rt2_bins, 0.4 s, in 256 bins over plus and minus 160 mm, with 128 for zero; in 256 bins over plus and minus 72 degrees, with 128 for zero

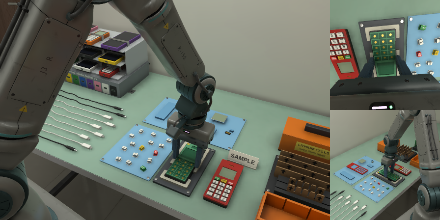R 461 -147 32, -3 4 -100, -12 99 4, 53. Base. Camera -50 -434 588, 67 47 -57, 58 -82 0

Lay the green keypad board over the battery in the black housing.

0 127 129 128 126 126 128 138 128 128 128
